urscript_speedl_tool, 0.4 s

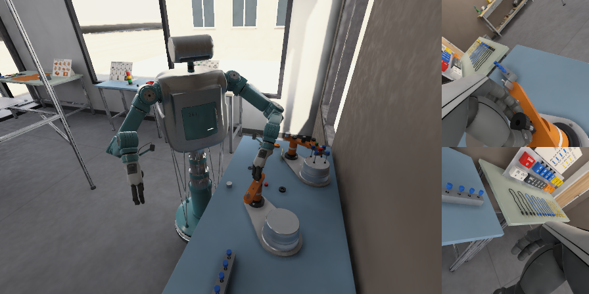R -332 599 622, 0 100 0, 26 0 -97, 59, tips 15 10 124, 21 84 125, 4 84 126. L 160 663 801, 0 100 1, 48 -1 88, 24, tips 15 -27 124, 21 -66 125, 4 -66 125. Base. Camera 852, -1 53 85, 100 3 0

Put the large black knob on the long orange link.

speedl(in_tool([0.000, 0.000, 0.000, 0.00, 0.00, 0.00]), a=5) # right
rq_move(98) # right
set_thumb([0.000, 0.000, 0.000]) # right
set_index([0.000, 0.000, 0.000]) # right
set_middle([0.000, 0.000, 0.000]) # right
speedl(in_tool([0.004, 0.004, 0.016, 0.04, -0.03, 0.00]), a=5) # left
rq_move(229) # left
set_thumb([0.000, 0.000, 0.000]) # left
set_index([0.000, 0.000, 0.000]) # left
set_middle([0.000, 0.000, 0.000]) # left
set_base([0.000, 0.000, 0.000])
